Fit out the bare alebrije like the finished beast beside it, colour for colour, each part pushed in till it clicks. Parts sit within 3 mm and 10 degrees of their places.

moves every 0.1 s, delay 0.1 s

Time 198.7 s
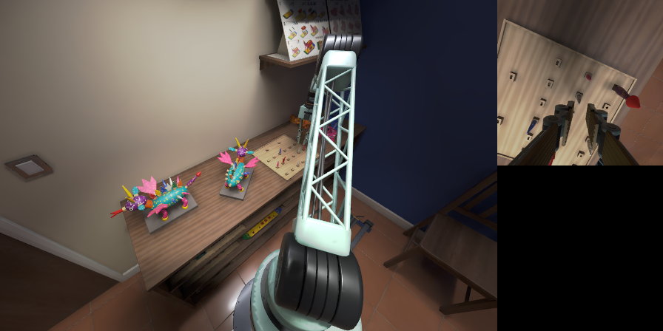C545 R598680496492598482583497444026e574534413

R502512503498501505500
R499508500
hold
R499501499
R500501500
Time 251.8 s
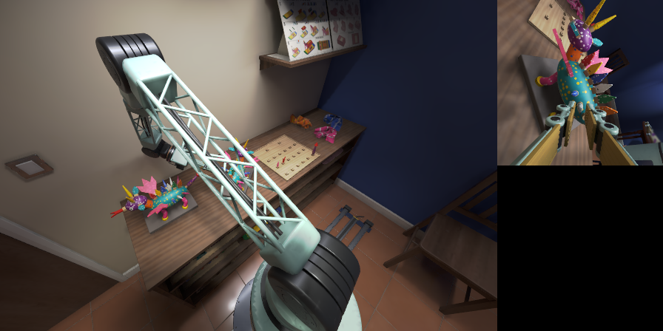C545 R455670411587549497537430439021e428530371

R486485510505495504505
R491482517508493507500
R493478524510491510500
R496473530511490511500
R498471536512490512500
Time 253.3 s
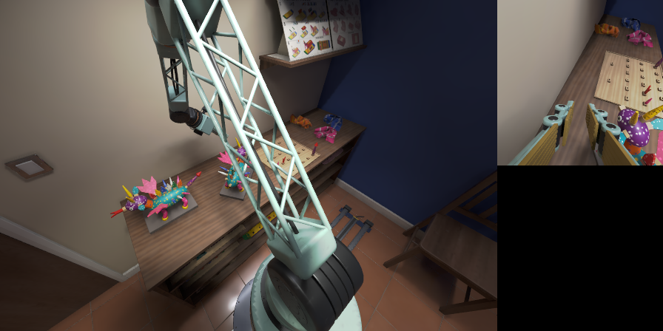C545 R462647467539574554579503439026e466488365

R529509536505498519500
R532509531503500520500
R536509522500502520500
R538511513497504519500
R539511505495505518500
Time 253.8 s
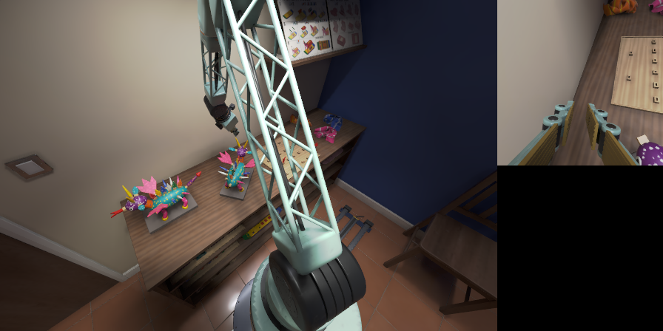C545 R479652483514581557572531438026e489485374

R540512499494506517500
R542513495492507516500
R542514492491507516500
R543516490491507515500
R546519485491507515500
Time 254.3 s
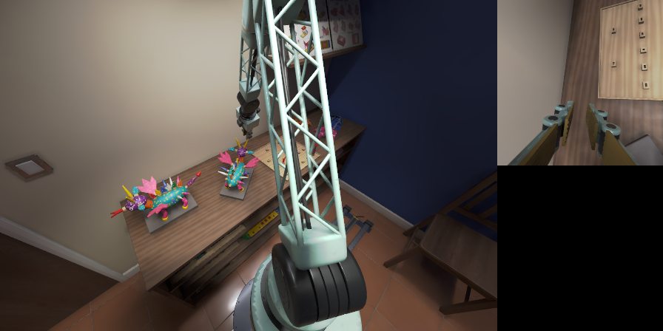C545 R500658481495589546552541425026e512483380

R546520483491506515500
R548520480490506516500
R548519478490506516500
R548519478489506515500
R547517477488505514500
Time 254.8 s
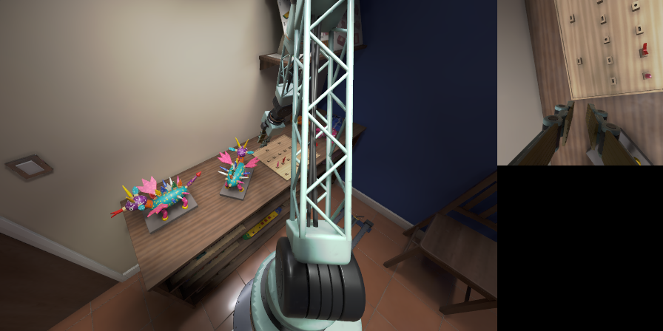C545 R525668471475591533531540413026e539487386

R547516477487504513500
R544516479486503511500
R540515481484501510500
R534515483482500508500
R529516486482500506500
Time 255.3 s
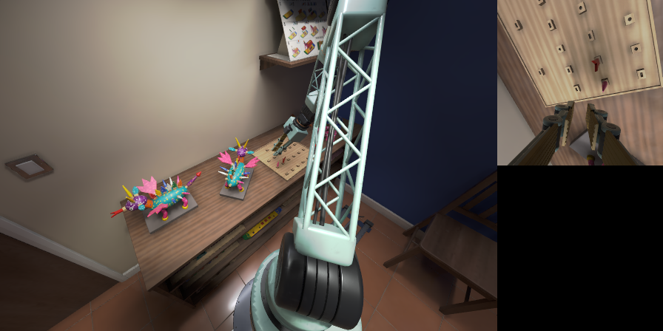C545 R548676460456589512518522404026e566497391

R520515491484499504500
R512513494487499502500
R505511497491499500500
R500510498
R499506499499500500500
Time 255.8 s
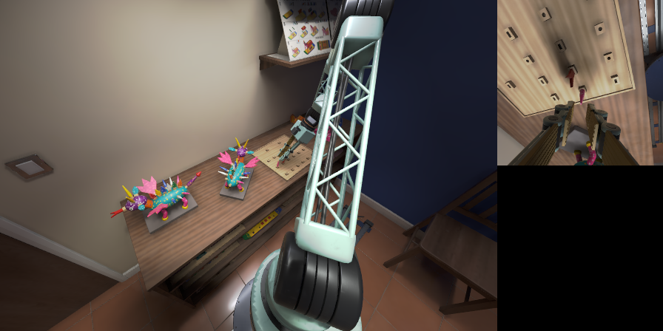C545 R555682456451586491518500402026e576511399

hold
hold
hold
R499504500
R498509500
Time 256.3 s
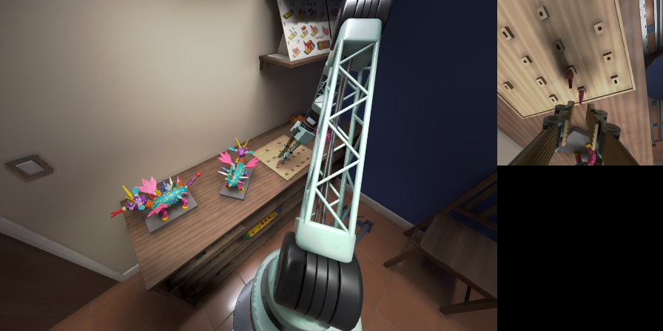C545 R555683456450586491518500402026e576513400

R496517500
R494522499
R494524499
R494520499
R496515499
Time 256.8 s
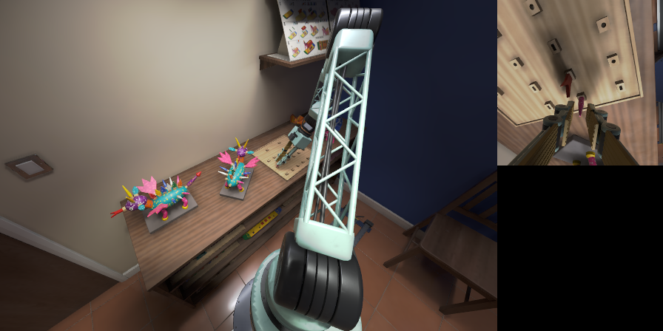C545 R553693455450586491518500402026e576519404

R497509499
R499504500
R500501500500500499500
R500500500
R500499500500500500474
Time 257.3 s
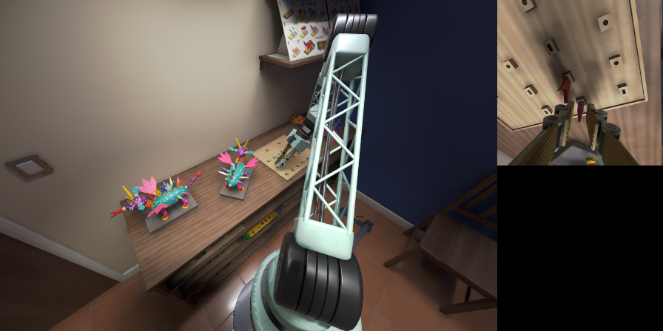C545 R552697455451587491518500402026e576522406

R500500500
hold
hold
hold
hold
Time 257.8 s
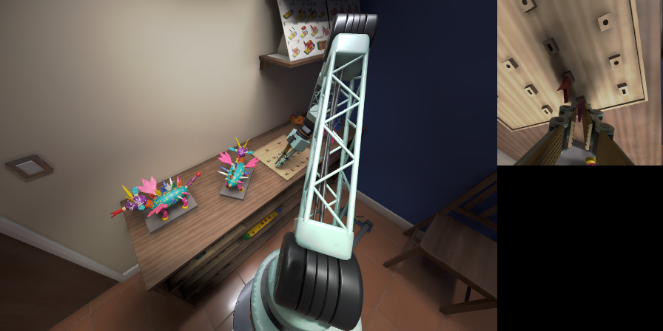C545 R552697455451587491518500402011e576522406

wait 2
R500495500
R500490500
R499484500501500500500
R496482501503501500500
R488479503508503499500
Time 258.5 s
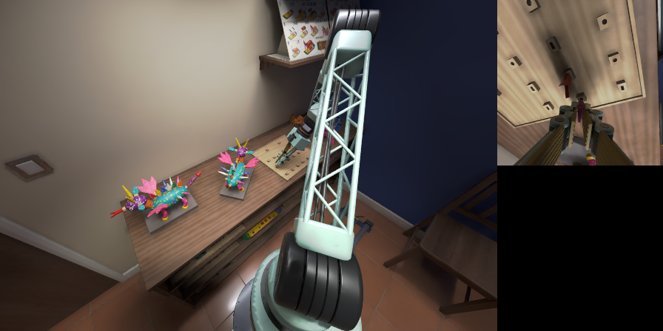C545 R552693455451587492518501402010e575518404

R480478506513505498500
R471476509515506496500
R466474512515507494500
R460473514513506493500
R457472514512505493500
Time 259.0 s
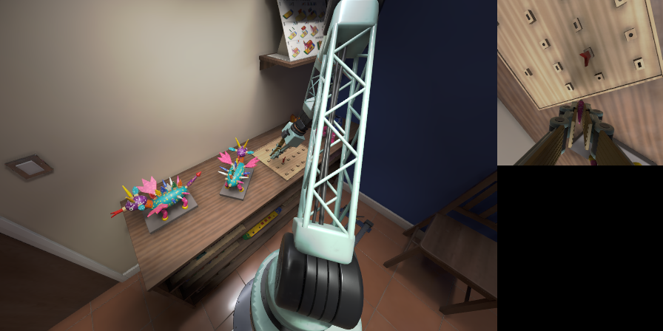C545 R542683458455588512511519402010e564501395

R456472516510503493500
R457471516509502493500
R457470517508501493500
R457471516507501493500
R456470515506501493500
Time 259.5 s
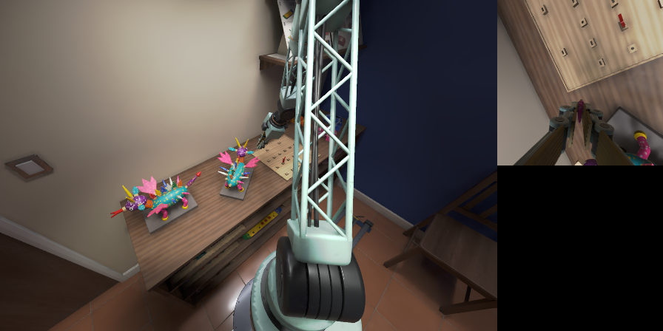C545 R517666467470589533509537408010e540486384

R455470514506501493500
R454471510506501493500
R453472508506501493500
R455475504506501494500
R457478500505501494500
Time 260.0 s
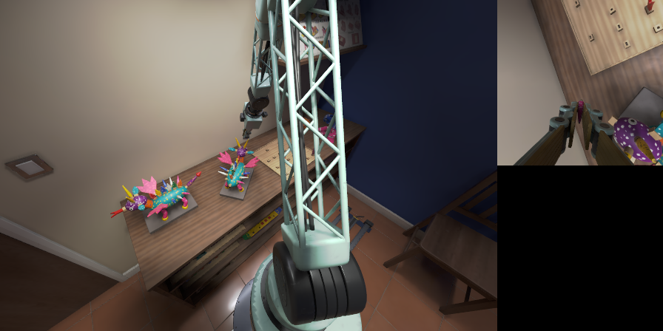C545 R493651473483589543513545412010e518477374

R463481498505501495500
R470488493503501496500
R475487496503500497500
R480496489502501497500
R480498479501501495500
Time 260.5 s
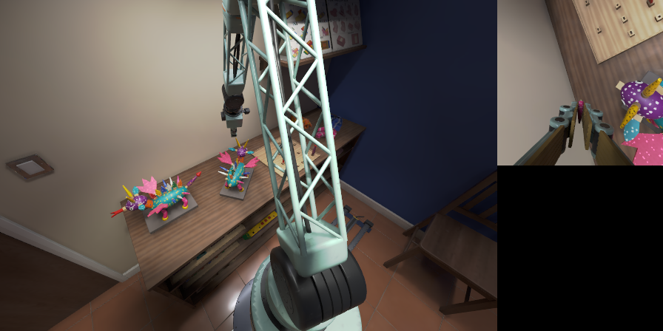C545 R474642472492586551515551415010e503473364

R471484486505502496500
R480513450498503493500
R478503453500501491500
R484510447499503492500
R487513446497503492500
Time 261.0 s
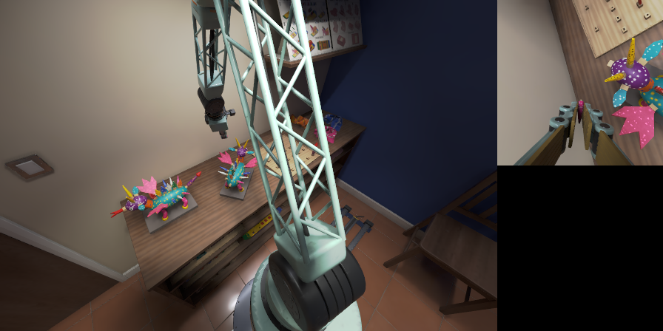C545 R464641458501585552517551416010e490470354

R489514446497504492500
R490515446496505491500
R490517447495505491500
R491520448493506490500
R492523449492507490500
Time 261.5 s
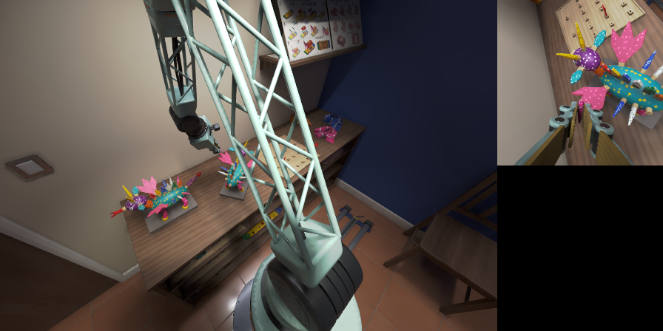C545 R456647427518585550519547414010e474470344

R493528450491508489500
R496531456490509488500
R499535466489509488500
R504536478489509489500
R508534489490508491500
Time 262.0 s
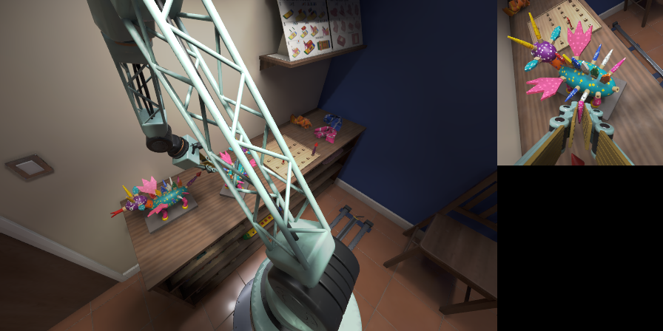C545 R453661403541584535515532406010e453481343

R510527497493505494500
R510517501496503497500
R508508500
hold
hold
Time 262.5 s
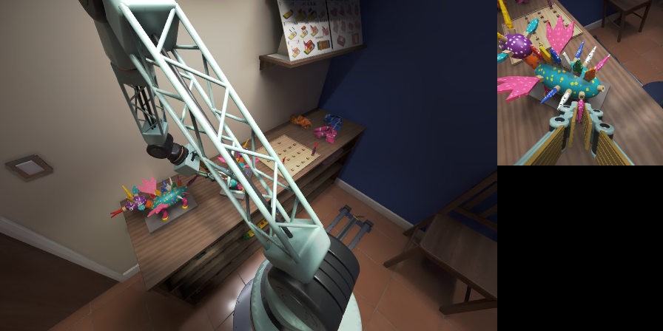C545 R457672400552582522509520402010e445493353

hold
R500500501499500500500
hold
hold
hold
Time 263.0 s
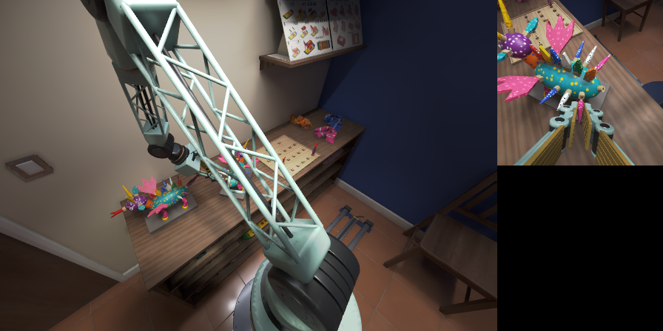C545 R457672401552583522509520402010e446493353

R501500500
R503501500
R504501500
R504501500
R503501500
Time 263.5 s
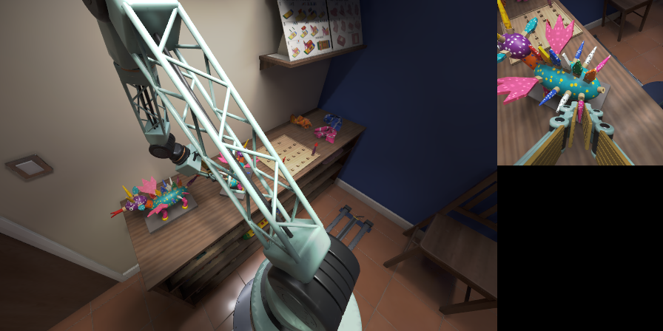C545 R459673401552583522509520402010e446493353

R503502501
hold
hold
hold
R502501500
R504502500
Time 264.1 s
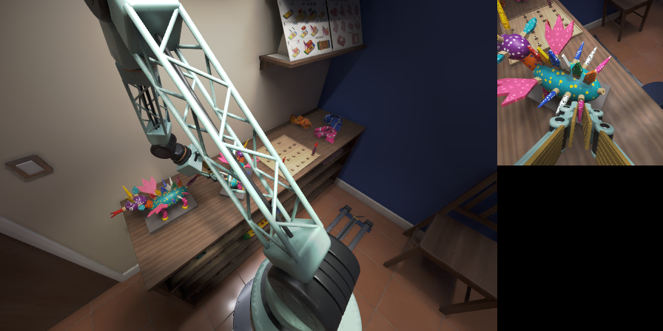C545 R459673401552583522509520402010e446493354

R505503500
R505503501500500500500
hold
hold
hold
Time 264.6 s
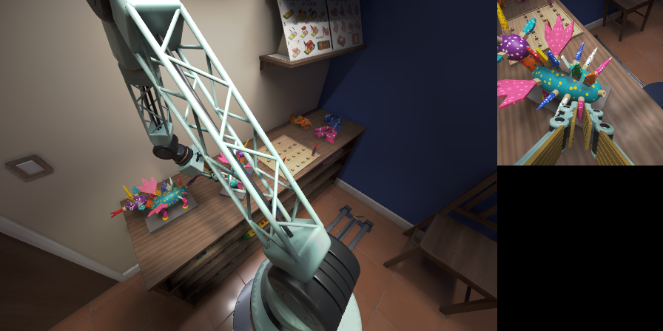C545 R461674401551583522510520403010e447493354

R499500499
R497499499
hold
hold
hold
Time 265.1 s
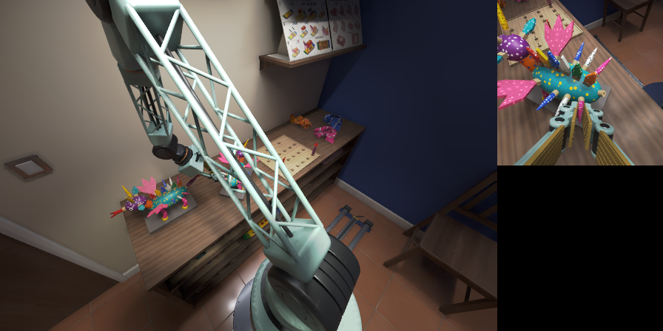C545 R461674401552583522509520402010e446493354

R500500500
hold
hold
hold
R500500500
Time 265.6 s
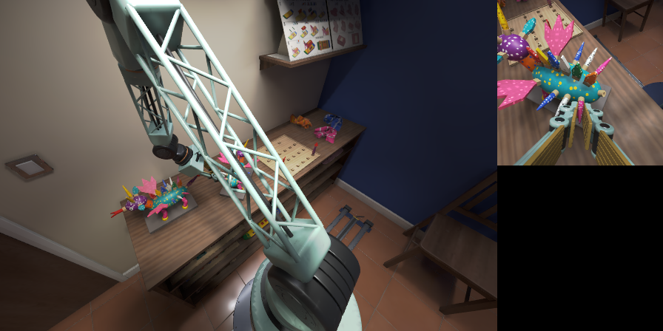C545 R461674401552583522509520402010e447493355

hold
hold
hold
R500500500500500500510
hold
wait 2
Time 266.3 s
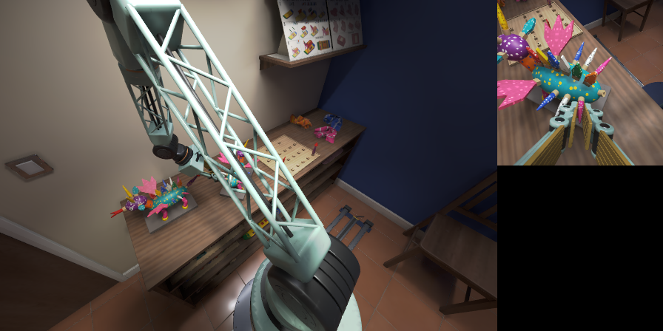C545 R461674401552583522509520402011e447493355

hold
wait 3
R496494498
R491488496
R487481495
R486478496
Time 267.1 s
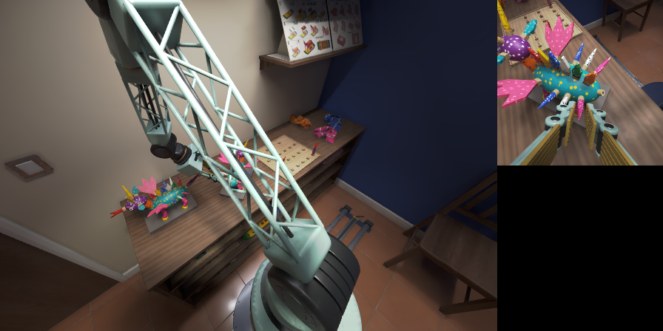C545 R459672400552583522509520402021e447491353

R490476502499500500500
R495475511497500500521
R502473525496500501500
R506470535496500501500
R511467541496499501500
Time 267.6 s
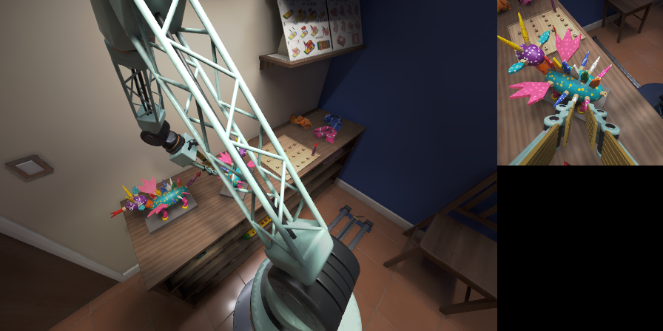C545 R455659404551584520510517402030e453484348

R513468543496499501500
R516469544497500501500
R518470543498500501500
R520472543498499500500
R522472542498499500500
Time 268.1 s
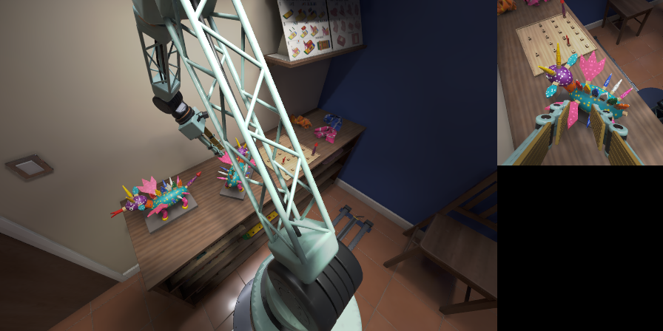C545 R462642427548587512509509401042e469479355

R525475542498499500500
R529478541498500499500
R534484540497500499500
R538491538497501498500
R544497533498501498500
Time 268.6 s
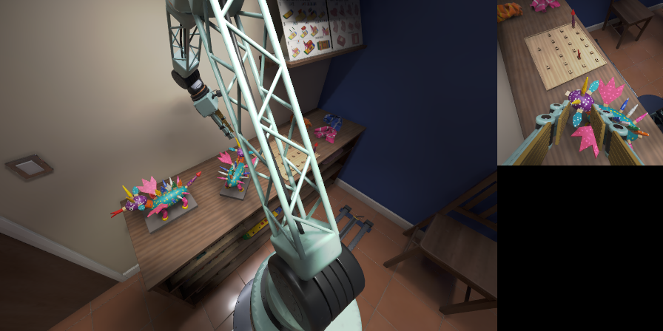C545 R476629448547588506509502400042e482479364

R547502530499502498500
R550506525499502498500
R550511522500502498500
R550516517500502498500
R551517514501503499500
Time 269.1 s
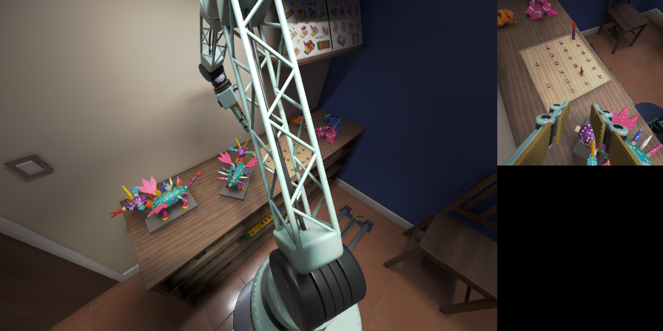C545 R501630463548588499505497400042e494484376

R551519512502503499500
R551521509502503499500
R550523508502503499500
R550523507502504500500
R550523507502504500500
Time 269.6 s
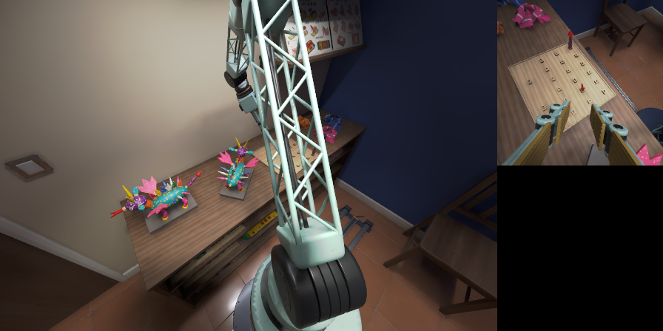C545 R528640469548588497499497400042e507489385

R550524506503504500500
R550524506503504500500
R550523505503504500500
R550524505504504501500
R549525505504504501500
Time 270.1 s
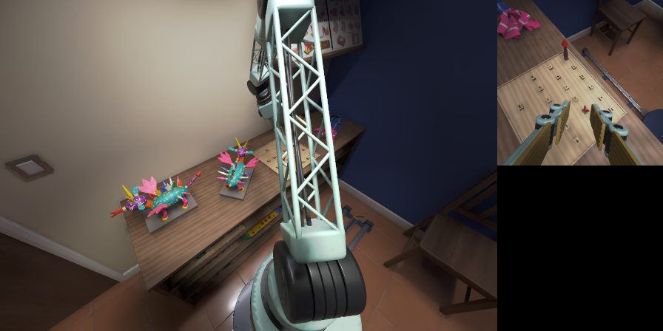C545 R554652473546589496490500400042e523495393

R549523505504503501500
R549522506504503501500
R551520506505503502500
R551517508506503504500
R551513512506504505500
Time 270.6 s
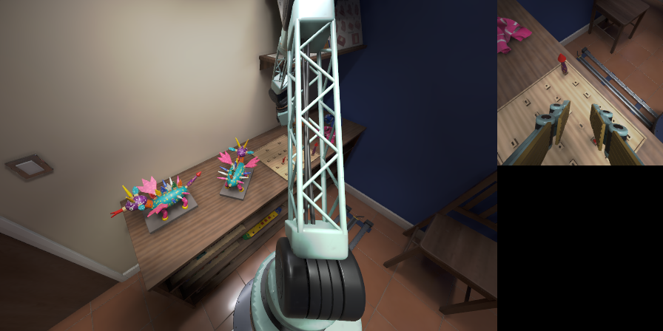C545 R581664476543590497483505402042e540501398

R551508516505505506500
R549501521502506507500
R545497525500506507500
R535498523498506507500
R525502518496505506500
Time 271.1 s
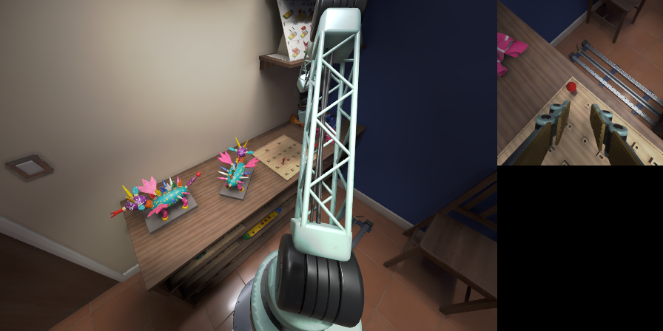C545 R607667485531595497472506404042e562509401

R514505509497503504500
R506507504
R502504500
R500501500501500499500
hold
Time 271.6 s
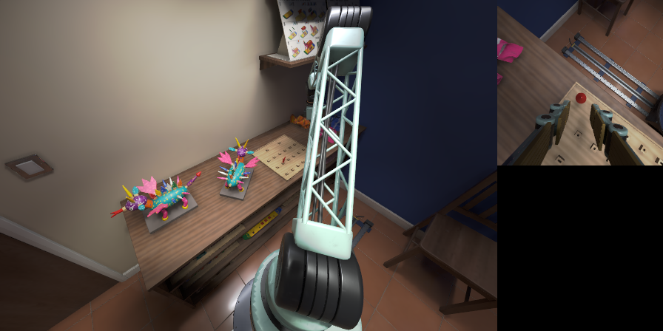C545 R614669490524597491467500406042e570518406

hold
R501505500
R503512499
R505523498
R508532497
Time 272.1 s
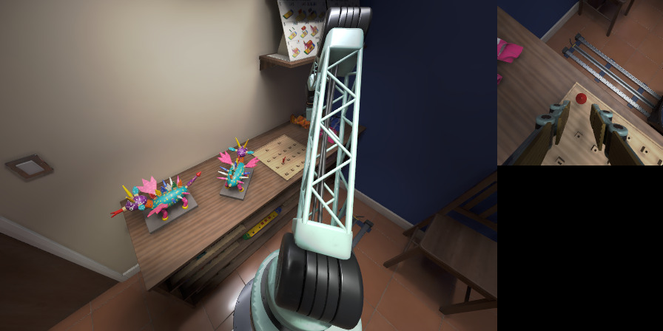C545 R615671490524597492467500406042e570519406

R510540496
R510543496
R509538497
R507530498
R506519498
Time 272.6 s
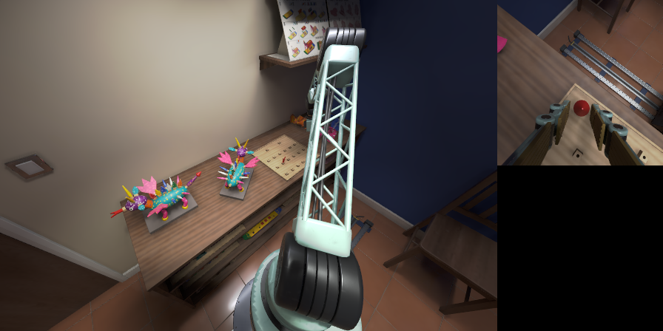C545 R619691488524597491466499406042e574531411

R503512498
R501505499
hold
hold
R500500500500500500460
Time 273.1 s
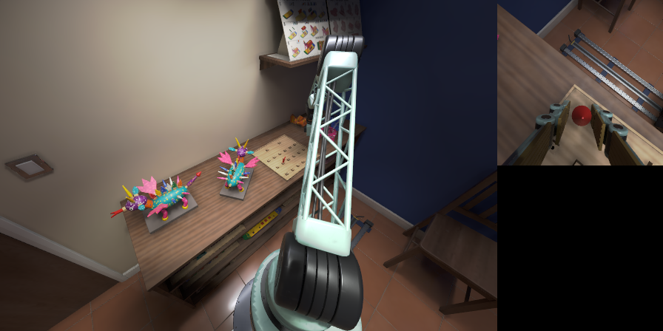C545 R621697488524597491467500406042e576534413

R500500500500500500460
R500500500500500500460
R500499500500500500462
hold
hold
